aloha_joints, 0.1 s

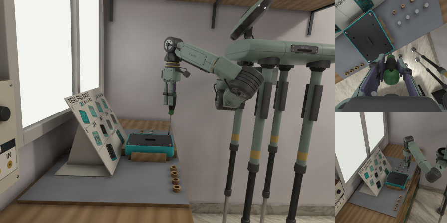R joints -87 104 56 122 59 109 166, 533 130 1002, 0 0 -100, -51 -86 0, 31. Torso joints 586. Base. Camera 600 1152 1144, -5 -98 -19, -100 4 6
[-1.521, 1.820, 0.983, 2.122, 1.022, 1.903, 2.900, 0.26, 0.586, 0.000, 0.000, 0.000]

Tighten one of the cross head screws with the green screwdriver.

[-1.579, 1.913, 1.023, 2.116, 0.978, 1.815, 2.526, 0.19, 0.586, 0.000, 0.000, 0.000]
